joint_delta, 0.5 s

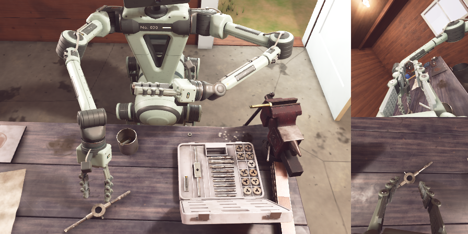R joints 111 10 -119 41 -73 67 41, 833 -130 76, 46 -4 -88, -19 -98 -6, 55. L joints 106 51 -103 102 44 31 -145, 594 -7 279, 22 -94 25, -86 -31 -40, 23. Torso joints 228. Camera 1199 111 903, -63 -1 -78, -3 100 0

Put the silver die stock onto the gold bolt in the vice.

R476445481419485529488500 L500500500500500501500477
